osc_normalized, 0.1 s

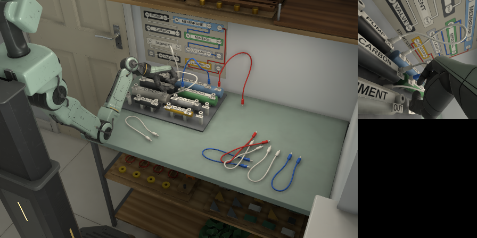R 717 -143 106, 3 -52 -86, 90 -35 25, 7, tips 23 38 129, 24 75 130, 8 52 90, -13 48 80. Base. Camera -678 -902 1249, 67 35 -65, 43 -90 -4

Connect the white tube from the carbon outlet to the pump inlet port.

[0.000, 0.000, 0.000, 0.000, 0.000, 0.000, 0.88, 0.000, 0.000, 0.000, 0.000, 0.000, 0.000, 0.000, 0.000, 0.000, 0.000, 0.000, 0.000, 0.000, 0.000, 0.000]
